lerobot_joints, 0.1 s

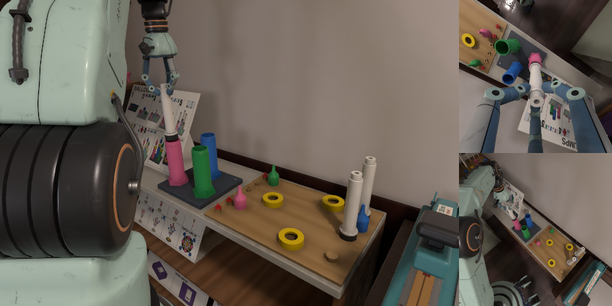R joints -60 29 74 -6 74 -43, 291 484 310, 0 0 -100, -25 97 0, 21, tips 0 -17 146, 17 10 146, -16 9 146. Torso joints 284. Base. Camera -22 -268 448, 52 75 -40, 81 -59 -5
{"j1.pos": -59.7, "j2.pos": 29.0, "j3.pos": 73.8, "j4.pos": -6.3, "j5.pos": 73.6, "j6.pos": -43.4, "grip.pos": 15, "thumb_x.pos": 0.0, "thumb_y.pos": -17.2, "thumb_z.pos": 145.6, "index_x.pos": 17.1, "index_y.pos": 10.3, "index_z.pos": 145.9, "middle_x.pos": -16.2, "middle_y.pos": 9.1, "middle_z.pos": 146.1, "t1.pos": 283.8, "forward.pos": 0.0, "left.pos": 0.0, "turn_left.pos": 0.0}

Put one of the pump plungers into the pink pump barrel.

{"j1.pos": -59.6, "j2.pos": 29.4, "j3.pos": 73.6, "j4.pos": -6.3, "j5.pos": 73.4, "j6.pos": -43.5, "grip.pos": 5, "thumb_x.pos": 0.0, "thumb_y.pos": 1.9, "thumb_z.pos": 134.9, "index_x.pos": -7.9, "index_y.pos": -4.6, "index_z.pos": 129.9, "middle_x.pos": 8.9, "middle_y.pos": -4.9, "middle_z.pos": 129.4, "t1.pos": 283.8, "forward.pos": -0.1, "left.pos": -0.1, "turn_left.pos": 0.0}
